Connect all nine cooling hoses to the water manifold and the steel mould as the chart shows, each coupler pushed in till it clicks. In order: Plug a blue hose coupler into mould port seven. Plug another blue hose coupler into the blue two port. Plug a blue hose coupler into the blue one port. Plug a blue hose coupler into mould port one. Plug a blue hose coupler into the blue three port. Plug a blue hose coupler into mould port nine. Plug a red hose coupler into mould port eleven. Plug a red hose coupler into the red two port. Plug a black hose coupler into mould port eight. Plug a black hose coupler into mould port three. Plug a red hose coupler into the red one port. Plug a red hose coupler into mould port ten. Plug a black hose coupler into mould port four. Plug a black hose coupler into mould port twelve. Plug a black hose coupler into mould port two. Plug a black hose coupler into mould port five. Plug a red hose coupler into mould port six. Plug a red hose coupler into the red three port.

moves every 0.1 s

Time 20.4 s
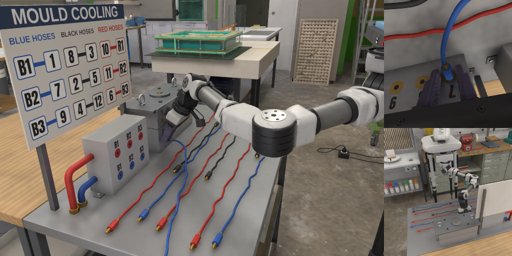C523 R475609495455587518463500407025e545566405

R503489497500500501505
R507479493500499500500
R509474484500493498500
R509475476499486496500
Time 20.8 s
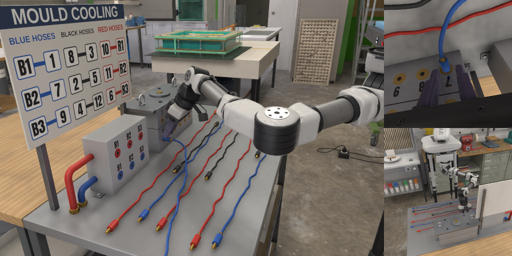C523 R477604493455587518464500407026e545563403

R508482467499482496500e505484487
R507489463499482495500
R505496459499481495500
R504500459500481495500
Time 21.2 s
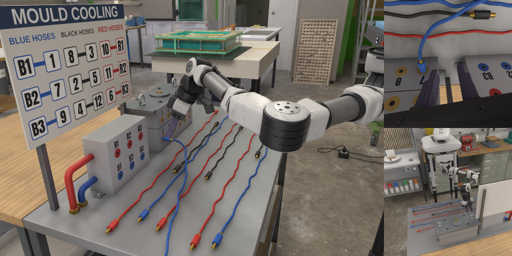C523 R480597478458591504490500400030e548559397

R504502459500481495500
R504501459500482495500e510498484
R504501459500482495500e509497486
R503501459501482495500e510497485
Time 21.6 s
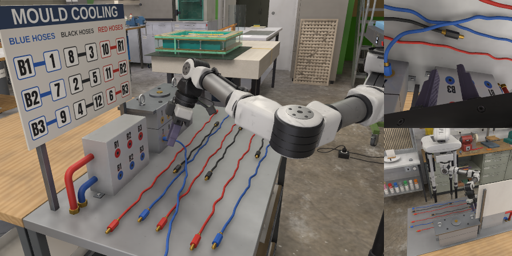C523 R482598461464593495516501401030e552559390

R504502460501481495500
R504501460501481495500
R505501461502482495500
R504501460502482495500
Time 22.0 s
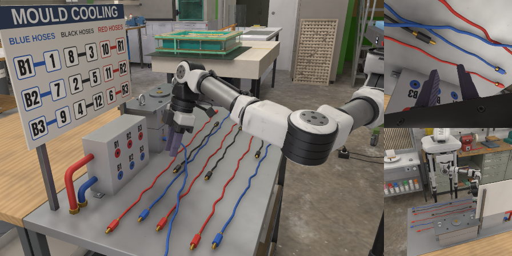C523 R483598445473596489542501409030e557560384

R504501460502482496500e512500486
R504501461502482496500e512497486
R504501461503481496500e512489486
R504501461503481496500e513489486
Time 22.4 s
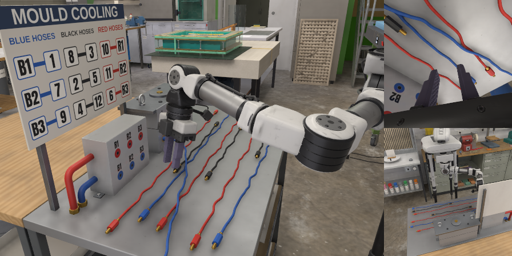C523 R485599431481597486561501421030e562559378

R504501461503482497500e514494486
R504503461503482497500e514500487
R503504462504482497500
R502504462504482497500
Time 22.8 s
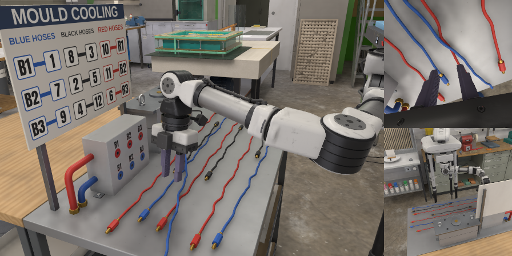C523 R486600415490599487579501439030e567558373

R502504462504482497500
R501505463504481498500
R500506463504481498500e510503493
R500507463504482498500e509503494
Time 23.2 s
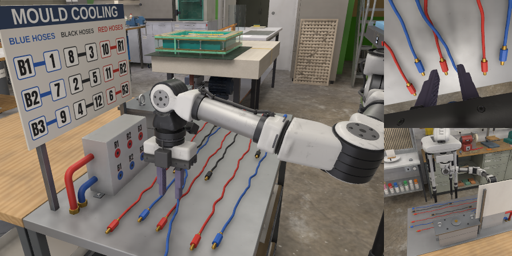C523 R486601399496600492593501462030e571560370

R500508463504482499500e508502494
R499510464505482499500
R498509468504484500500
R498508474503487500500
